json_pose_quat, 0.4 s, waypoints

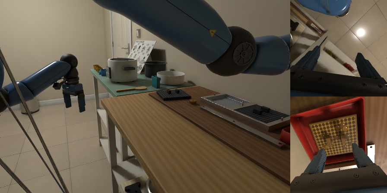R 526 -660 948, 1 -1 -100, -86 51 -1, 70. L 345 240 819, 0 0 -100, -9 100 0, 94. Base. Camera -90 -515 1150, 76 56 -32, 60 -80 1
{"right": {"position": [0.526, -0.660, 0.948], "rotation": [0.001, -0.497, 0.868, -0.005], "gripper": 0.070}, "left": {"position": [0.345, 0.240, 0.819], "rotation": [0.000, -0.046, 0.999, 0.000], "gripper": 0.094}, "base": [0.000, 0.000, 0.000]}

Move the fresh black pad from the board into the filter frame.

{"right": {"position": [0.554, -0.550, 0.954], "rotation": [0.011, -0.481, 0.876, -0.022]}, "left": {"position": [0.346, 0.240, 0.819]}}
